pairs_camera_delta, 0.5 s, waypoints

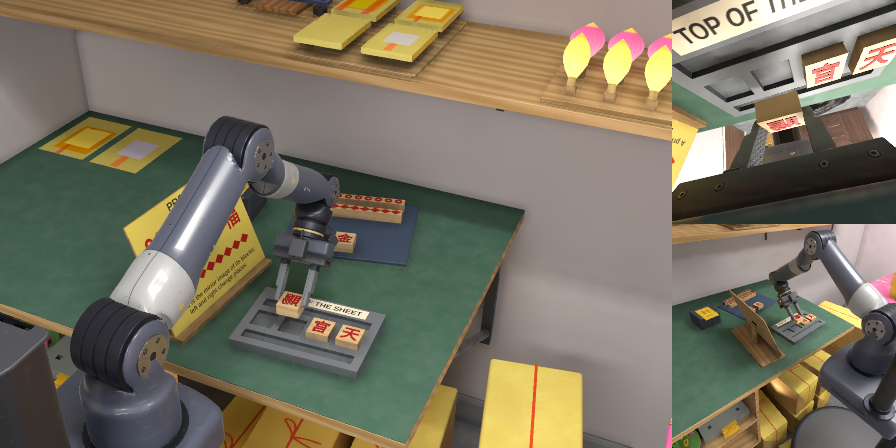R -87 146 1634, -23 96 -13, 94 19 -30, 45. Base. Camera 1109, 0 -84 -55

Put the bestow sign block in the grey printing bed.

position x=+0 y=+28 z=+17 rotation rx=+0.3 ry=+0.0 rz=+0.1 grip=-9 | base forward=+0 left=+0 turn_left=+0.0
